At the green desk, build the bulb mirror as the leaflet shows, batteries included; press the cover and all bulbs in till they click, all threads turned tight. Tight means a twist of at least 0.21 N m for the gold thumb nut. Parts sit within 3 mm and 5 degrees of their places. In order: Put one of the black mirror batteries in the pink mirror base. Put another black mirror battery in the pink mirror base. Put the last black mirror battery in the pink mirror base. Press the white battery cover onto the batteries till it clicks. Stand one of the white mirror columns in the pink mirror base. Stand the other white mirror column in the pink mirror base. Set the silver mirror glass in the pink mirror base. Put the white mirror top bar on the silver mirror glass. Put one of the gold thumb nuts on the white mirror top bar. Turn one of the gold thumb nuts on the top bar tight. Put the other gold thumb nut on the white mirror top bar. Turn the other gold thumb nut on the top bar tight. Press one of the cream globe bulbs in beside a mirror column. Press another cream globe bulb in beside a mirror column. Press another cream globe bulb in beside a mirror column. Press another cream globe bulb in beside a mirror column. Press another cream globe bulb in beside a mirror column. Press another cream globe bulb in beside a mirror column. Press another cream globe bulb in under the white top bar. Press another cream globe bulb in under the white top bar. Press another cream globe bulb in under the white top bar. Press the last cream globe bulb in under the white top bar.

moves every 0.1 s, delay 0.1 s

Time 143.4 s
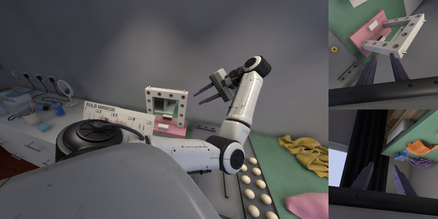C533 R641585208587550499500500600056e592533136 L544574383454575548442434547039e541568300 E565533

L508534493489494486500e501496500
L508535492489495486500
L508536492489495486500e501498498
L508539491488495486500e503495495
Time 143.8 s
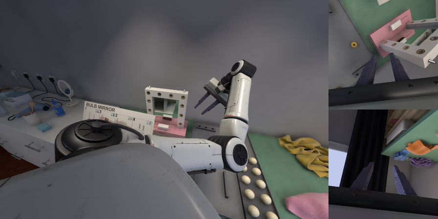C533 R641585208587550499500500600056e592533136 L548592379470591529424459551039e542567299 E565533

L508542490488496486500e501500496
L507546488488497487500e498508498
L506550488488497487500e496513499
L505552488489498488500e495515499
